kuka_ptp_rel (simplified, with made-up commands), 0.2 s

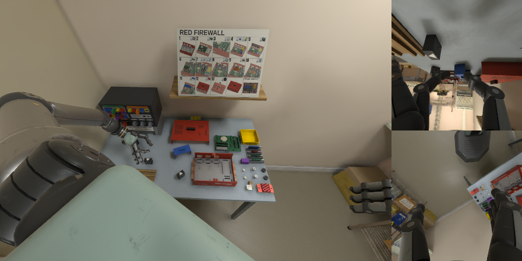R joints 152 53 -126 131 -81 37 70, 385 -270 1329, -1 0 -100, 0 100 0, 126, tips 0 -75 145, 23 74 147, 0 74 147, -23 74 147. L joints 19 85 -71 73 -21 52 -66, 352 539 946, 29 -65 -70, 91 41 0, 25, tips 0 23 145, 23 -103 129, 0 -20 147, -23 -102 129. Torso joints 933. Base. Camera 119 46 1656, 53 36 -77, 56 -83 0

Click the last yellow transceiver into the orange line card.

R: PTP_REL {A1 -0.07, A2 -0.13, A3 0.03, A4 -0.08, A5 0.06, A6 0.01, A7 0.05}
L: PTP_REL {A1 4.48, A2 -1.57, A3 -2.11, A4 -1.88, A5 -10.07, A6 0.78, A7 -11.10}
L: GRIP(25.3)
